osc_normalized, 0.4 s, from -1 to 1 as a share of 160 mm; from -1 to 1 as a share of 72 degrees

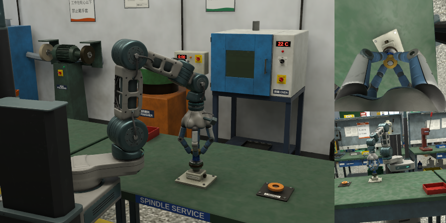R 381 -307 130, 0 0 -100, -23 97 0, 31, tips 0 -24 157, 25 0 157, 0 26 158, -25 0 157. Base. Camera -1013 -762 678, 89 37 -26, 37 -93 -2

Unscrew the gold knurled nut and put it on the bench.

[0.000, 0.000, 0.000, 0.001, 0.000, -0.029, 0.62, 0.000, -0.093, 0.041, 0.137, 0.000, 0.065, 0.000, 0.149, 0.067, -0.129, 0.000, 0.060, 0.000, 0.000, 0.000]
